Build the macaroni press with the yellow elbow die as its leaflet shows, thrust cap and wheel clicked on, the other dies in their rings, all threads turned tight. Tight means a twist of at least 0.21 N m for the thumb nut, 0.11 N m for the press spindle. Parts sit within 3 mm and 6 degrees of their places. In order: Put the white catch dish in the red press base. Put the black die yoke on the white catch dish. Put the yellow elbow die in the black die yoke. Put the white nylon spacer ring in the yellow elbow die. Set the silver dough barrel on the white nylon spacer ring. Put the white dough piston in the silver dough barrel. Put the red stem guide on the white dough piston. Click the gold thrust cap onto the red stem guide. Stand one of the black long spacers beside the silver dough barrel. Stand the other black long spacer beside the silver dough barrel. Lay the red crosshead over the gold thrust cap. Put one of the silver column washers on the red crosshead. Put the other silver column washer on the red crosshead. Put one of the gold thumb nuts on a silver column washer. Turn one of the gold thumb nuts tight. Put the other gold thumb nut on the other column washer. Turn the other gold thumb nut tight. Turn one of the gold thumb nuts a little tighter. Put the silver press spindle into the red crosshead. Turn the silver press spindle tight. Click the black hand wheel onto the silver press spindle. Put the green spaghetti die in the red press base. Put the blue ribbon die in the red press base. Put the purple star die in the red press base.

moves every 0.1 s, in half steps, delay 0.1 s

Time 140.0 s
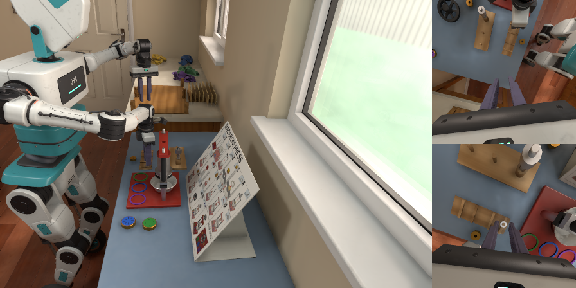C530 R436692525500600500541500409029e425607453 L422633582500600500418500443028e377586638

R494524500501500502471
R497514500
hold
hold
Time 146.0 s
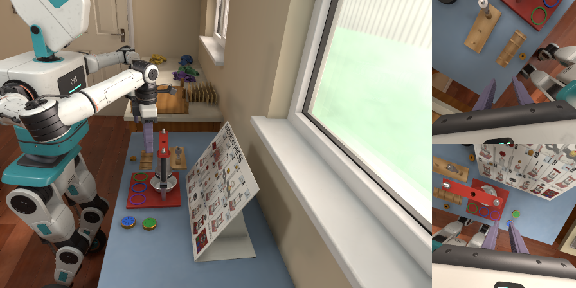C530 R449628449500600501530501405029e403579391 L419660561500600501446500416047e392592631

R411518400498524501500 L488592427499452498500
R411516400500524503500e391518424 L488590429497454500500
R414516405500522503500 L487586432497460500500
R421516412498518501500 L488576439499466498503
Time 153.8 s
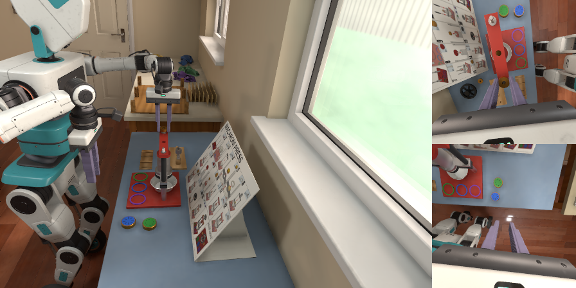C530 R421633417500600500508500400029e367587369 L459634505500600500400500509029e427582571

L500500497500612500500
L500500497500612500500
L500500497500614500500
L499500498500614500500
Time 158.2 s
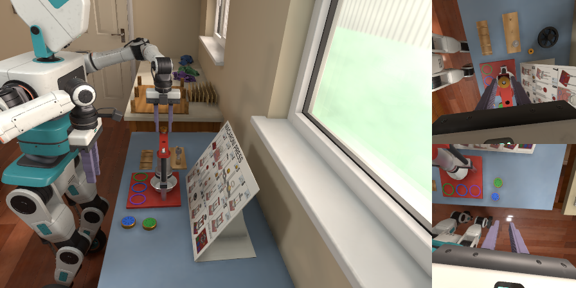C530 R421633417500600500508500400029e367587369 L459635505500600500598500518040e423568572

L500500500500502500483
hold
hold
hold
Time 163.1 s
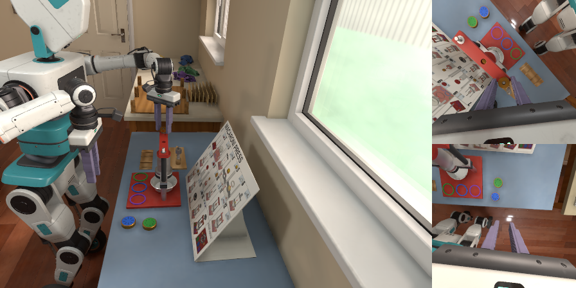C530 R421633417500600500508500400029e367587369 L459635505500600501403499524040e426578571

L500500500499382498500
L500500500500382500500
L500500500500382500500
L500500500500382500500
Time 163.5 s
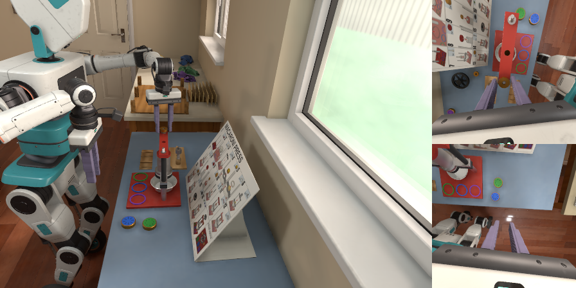C530 R421633417500600500508500400029e367587369 L459635505500600500421500439040e426577572

L500500500500382500500
L500500500500384500500
L500500500500384500500
L500500500500382500500
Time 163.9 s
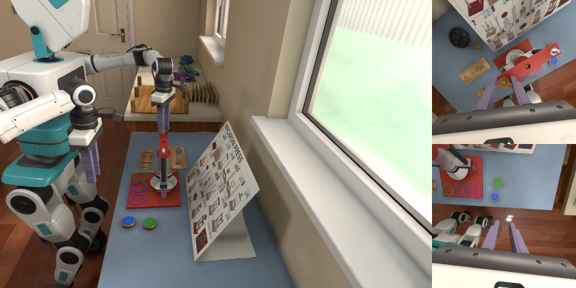C530 R421633417500600500508500400029e367587369 L459635505500600500497500400040e425575572

L500500500500382500500
L500498500500382500500
L500500500500382500500
L500500500500382500500
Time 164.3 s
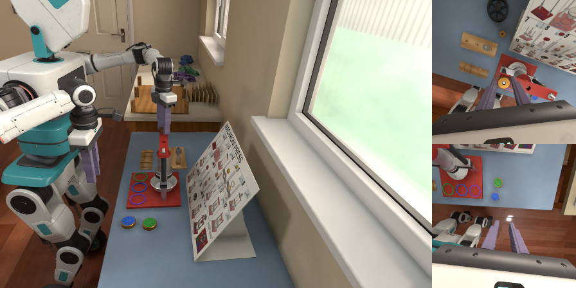C530 R421633417500600500508500400029e367587369 L459635505500600500577500436040e424572572

L500500500500382500500e495478497
L500500500500390500500
L500500500500432500500
hold
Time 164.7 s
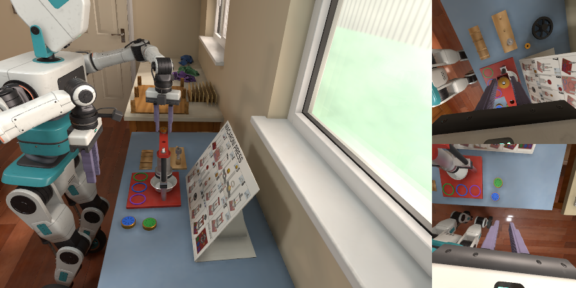C530 R421633417500600500508500400029e367587369 L459635505501600500599499513040e423569572

hold
L499500498500500500500
hold
L500500500
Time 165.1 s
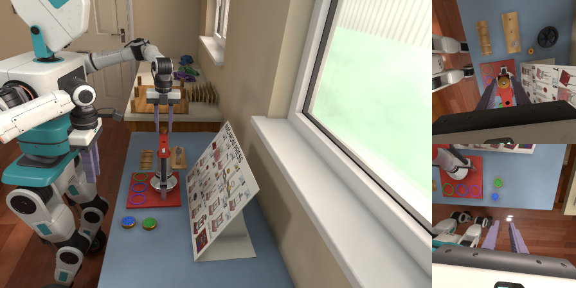C530 R421633417500600500508500400029e367587369 L459635505500600500599500517040e423569572

L501500502500500500483
hold
L500500500
hold
hold
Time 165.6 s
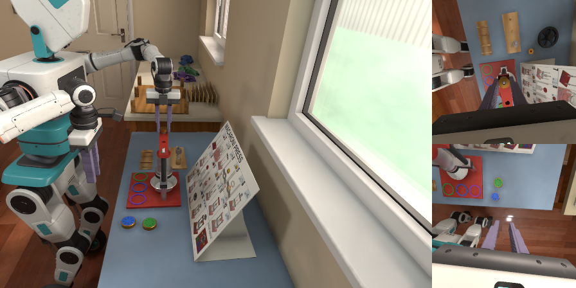C530 R421633417500600500508500400029e367587369 L459635505500600500599500517031e423569572

hold
L500500500500508500500
L500500500500550500500
L500500500500594500500
L500500500500614500500
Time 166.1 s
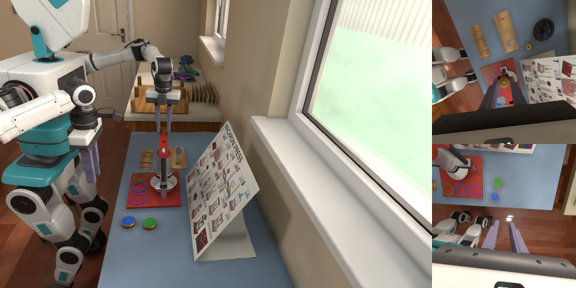C530 R421633417500600500508500400029e367587369 L459635505500600500598500480030e424570572

L500500500500618500500
L500500500500618500500
L500500500500618500500
L500500500500618500500
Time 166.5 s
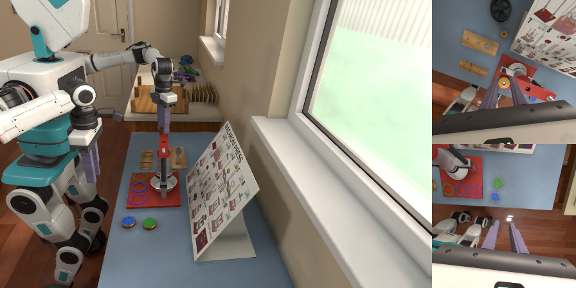C530 R421633417500600500508500400029e367587369 L459635505500600500546500411030e425573572

L500500500500618500500
L500500500500618500500
L500500500500618500500
L500500500500618500500
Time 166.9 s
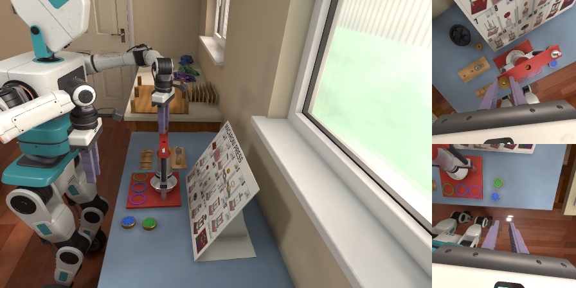C530 R421633417500600500508500400029e367587369 L459635505500600500459500409030e425576572

L500500500500618500500
L500500500500618500500
L500500500500618500500
L500500500500618500500
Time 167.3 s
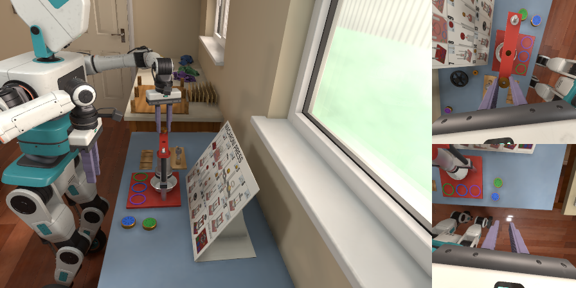C530 R421633417500600500508500400029e367587369 L459635505500600500403500475030e426578572

L500500500500618500500
L500500500500618500500
L500500500500618500500
L500500500500618500500
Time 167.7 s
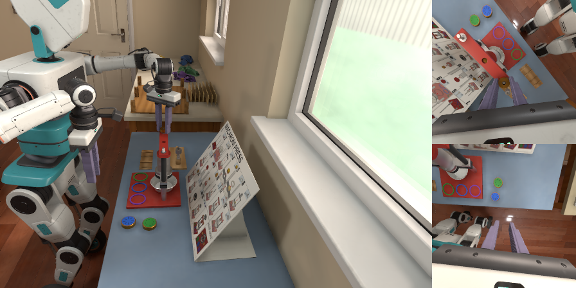C530 R421633417500600500508500400029e367587369 L459635505500600501420500560030e426580571

L500500500500618500500
L500500500500618500500
L500500500500618500500
L500500500500618500500
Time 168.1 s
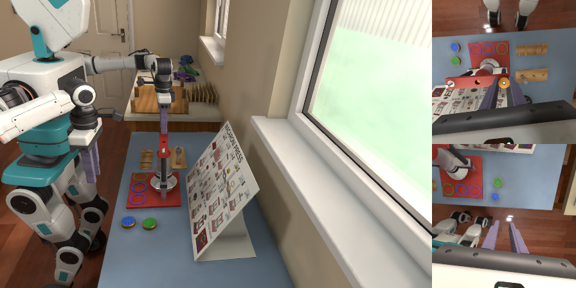C530 R421633417500600500508500400029e367587369 L459635505500600500498500600030e426581572

L500500500500618500500
L500500500500618500500
L500500500500610500510
L500500500500570500500
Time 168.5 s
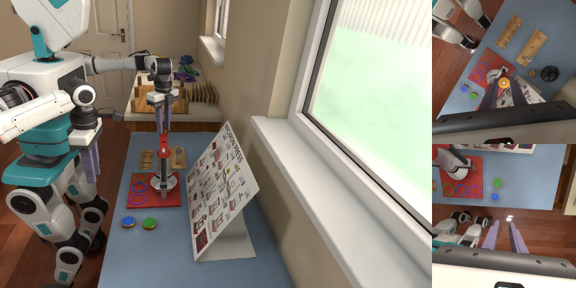C530 R421633417500600500508500400029e367587369 L459635505501600500575500566030e427582572

hold
hold
L500500500500492500500
L500500500500450500500
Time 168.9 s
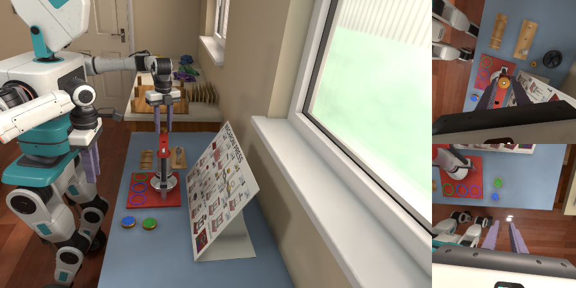C530 R421633417500600500508500400029e367587369 L459635505501600500581500559040e427583572

L500500500500406500500
L500500500500386500500
L500500500500382500500
L500500500500382500500e499488498
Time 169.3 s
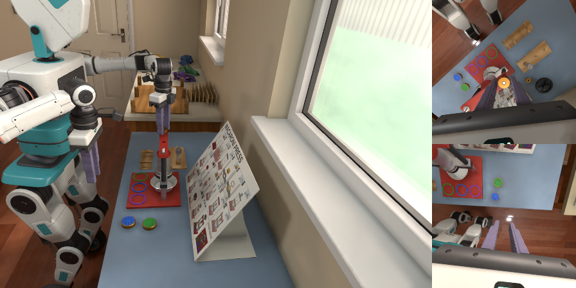C530 R421633417500600500508500400029e367587369 L459635505501600501514499599040e426582572

L500500500498382501500
L500500500498382501500
L500500500500382500500
L500500500500382500500
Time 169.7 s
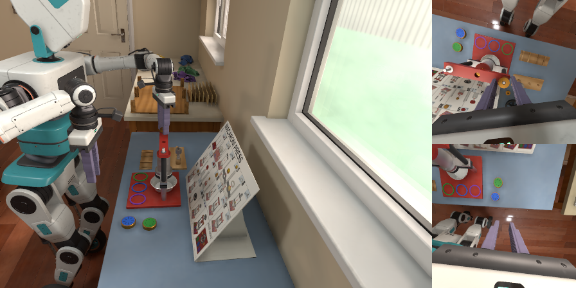C530 R421633417500600500508500400029e367587369 L459635505500600500431500573040e426580572

L500500500500382500500
L500500500500382500500
L499500498500382500500
L500500500500382500500
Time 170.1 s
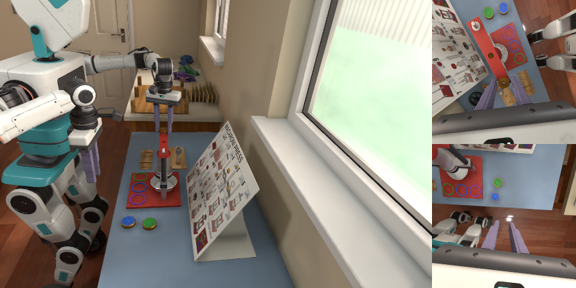C530 R421633417500600500508500400029e367587369 L458635505499600500400499491040e426579572

L500500500500382500500
L500500500500382500500
L500500500500382500500
L500500500500382500500
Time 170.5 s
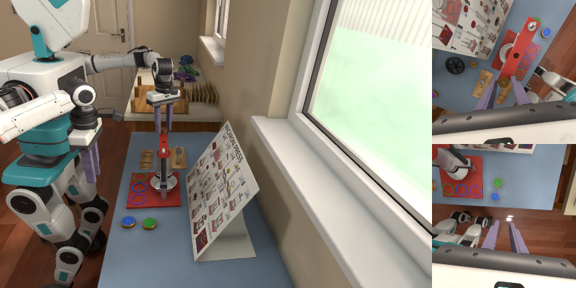C530 R421633417500600500508500400029e367587369 L459635505499600500445500417040e426577572

L500500500500382500500
L500500500500382500500e496482501
L500498500502382499500
L500498500500382500500
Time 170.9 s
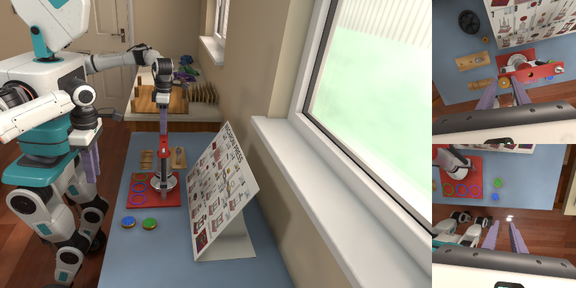C530 R421633417500600500508500400029e367587369 L459635505500600500531500405040e425574572

L500500500500382500500
L500500500500382500500
L500500500500384500500
L500500500500384500500
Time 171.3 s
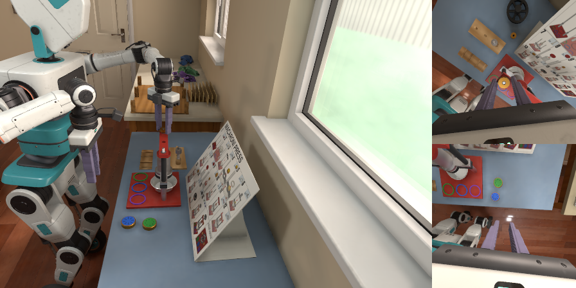C530 R421633417500600500508500400029e367587369 L459635505500600500594499465040e424571572

L500500500500390500500
L500500500500432500500
L500500500501476502500
hold
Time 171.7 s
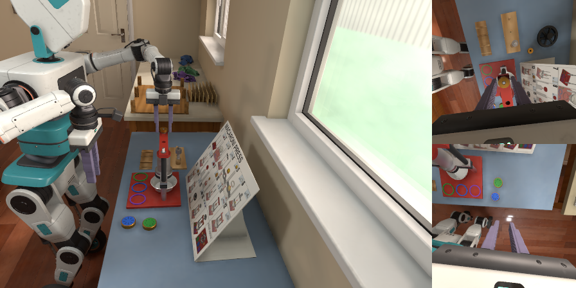C530 R421633417500600500508500400029e367587369 L459635505500600500599500517040e424569572

hold
L500500500
hold
L500500500499500498483
hold
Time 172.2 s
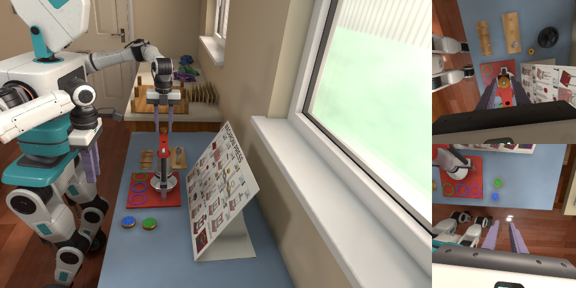C530 R421633417500600500508500400029e367587369 L459635505500600500599500517040e424570572

hold
hold
hold
hold
L500500500501528502500
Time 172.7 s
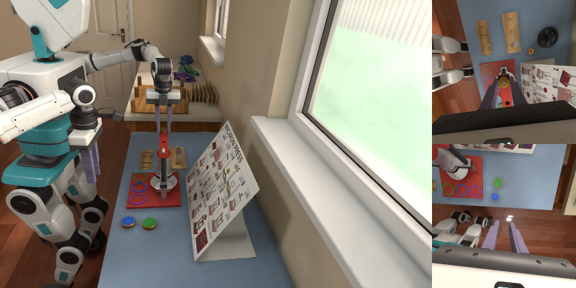C530 R421633417500600500508500400029e367587369 L459635505501600500599499517031e424569572

L500500500501574502500
L500500500500606500500
L500500500498616501500
L500500500498618501500
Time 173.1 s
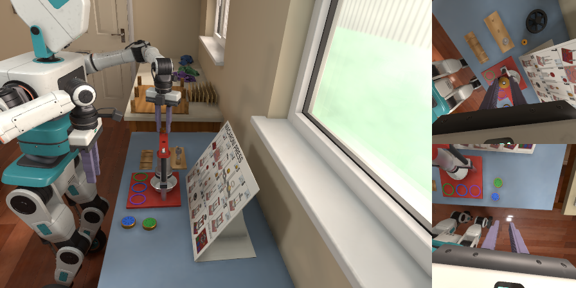C530 R421633417500600500508500400029e367587369 L459635505500600500591500459029e424572572

L500500500499618498500
L500500500499618498500
L500500500500618500500
L500500500500618500500
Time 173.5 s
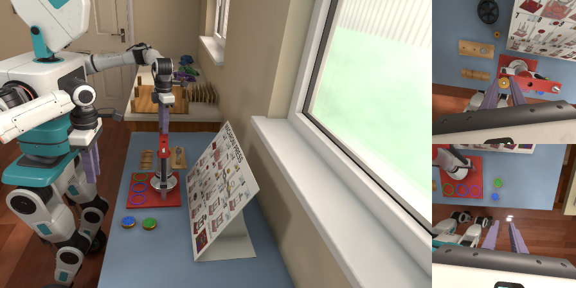C530 R421633417500600500508500400029e367587369 L459635505500600500525500403029e425575572

L500500500500618500500
L500500500500618500500
L500500500500616500500
L500500500498616501500
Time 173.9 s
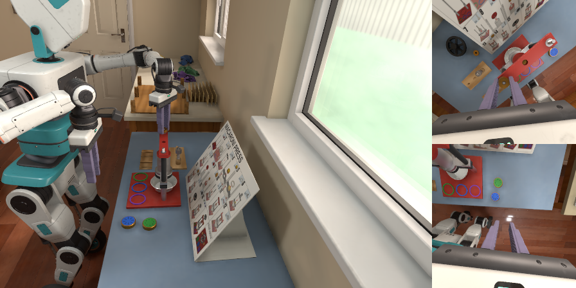C530 R421633417500600500508500400029e367587369 L459635505500600500440500420029e426577572

L500500500498618501500
L500500500500618500500
L500500500500618500500
L500500500500618500500
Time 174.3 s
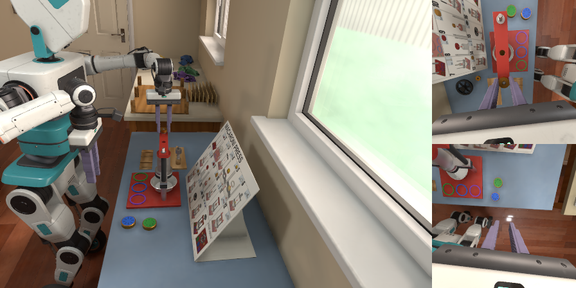C530 R421633417500600500508500400029e367587369 L459635505500600500400500497029e426579572

L500500500500618500500
L500500500500618500500
L500500500500618500500
L500500500500618500500
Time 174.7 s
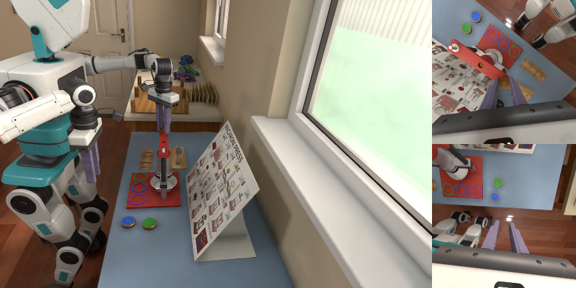C530 R421633417500600500508500400029e367587369 L459635505500600500435500576029e426581572

L500500500500618500500
L500500500500618500500
L500500500500618500500
L500500500500618500500
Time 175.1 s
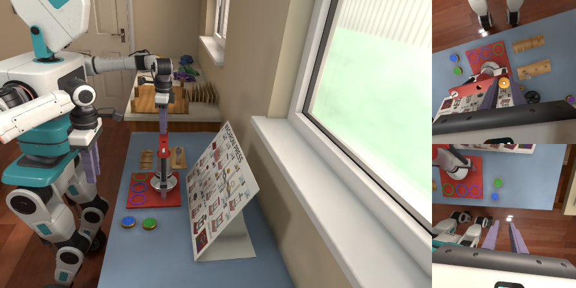C530 R421633417500600500508500400029e367587369 L459636505500600500519500598029e427582572

L500500500500616500500
L500500500500590500500
L500500500500544500500
hold
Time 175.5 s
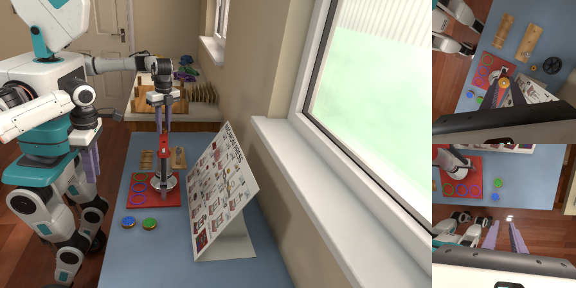C530 R421633417500600500508500400029e367587369 L459636505500600500580500560029e427583572

hold
L500500500500500500514
hold
hold
hold
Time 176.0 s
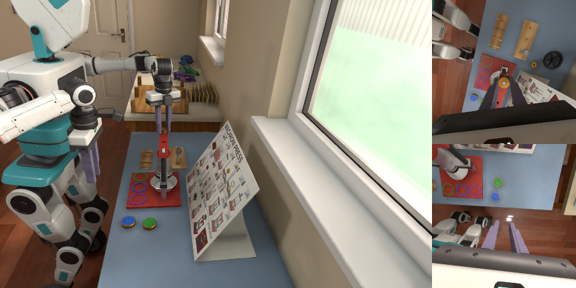C530 R421633417500600500508500400029e367587369 L459636505500600500581500559031e427583572

hold
hold
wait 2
L500480500
L500462500
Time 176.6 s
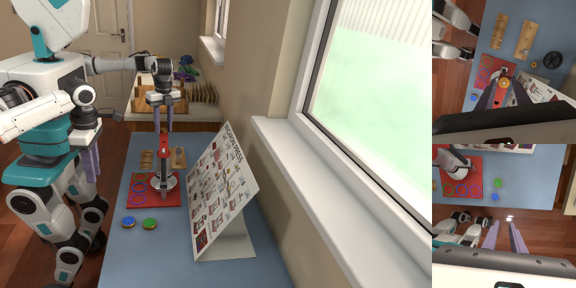C530 R421633417500600500508500400029e367587369 L459634505500600500581500559043e427582572

L500456500
L500462500
L500476500
hold
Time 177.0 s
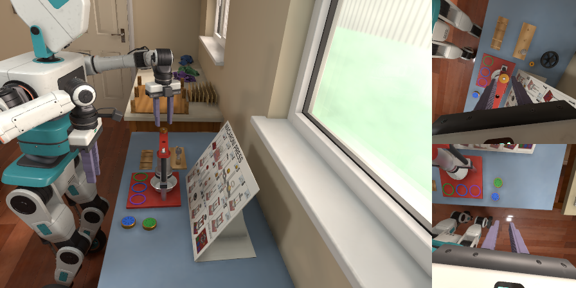C530 R421633417500600500508500400029e367587369 L459626505500600500581500559043e426578570

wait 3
B501500499
B505500489
B510500471
R500502497 L502500496 B515499456
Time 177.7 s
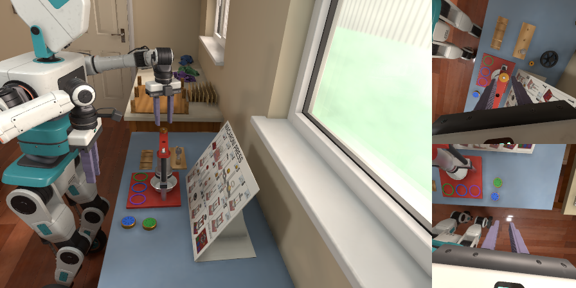C530 R420633415500600500505500400029e364587368 L460626502500600500582500557043e431578567

B518499450
L500500497 B517499456
B511500470
L500500503
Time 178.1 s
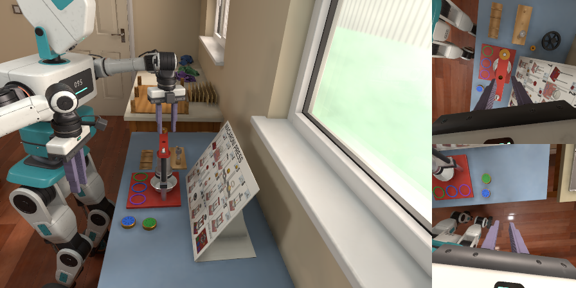C530 R414634403500600500491500400029e352587365 L466626484500600500589500545043e444578553

R500498503 L498498504
hold
hold
hold
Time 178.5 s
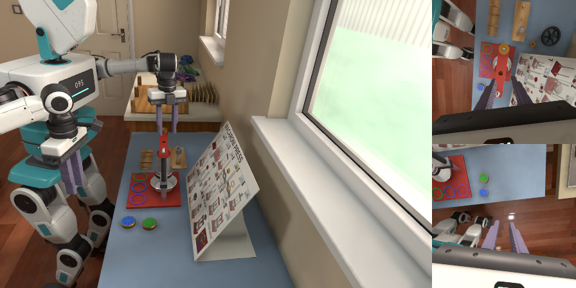C530 R414633403500600500491500400029e352587366 L466626484500600500590500544043e444578553

hold
hold
L510506515500480500500
L523512533500458500500
